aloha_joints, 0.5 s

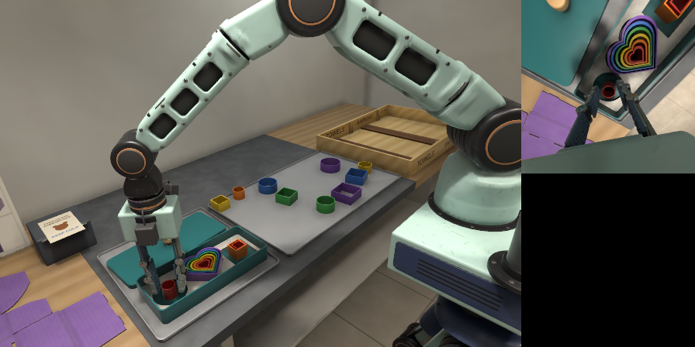R joints -43 50 7 82 -7 49 93, 421 428 42, -1 -1 -100, -66 -75 1, 39. Torso joints 400. Base. Camera -110 632 535, 67 -60 -44, -68 -73 -6
[-0.754, 0.879, 0.120, 1.423, -0.126, 0.859, 1.631, 0.28, 0.400, 0.000, 0.000, 0.000]

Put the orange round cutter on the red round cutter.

[-0.746, 0.831, 0.123, 1.428, -0.119, 0.901, 1.620, 0.28, 0.400, 0.000, 0.000, 0.000]
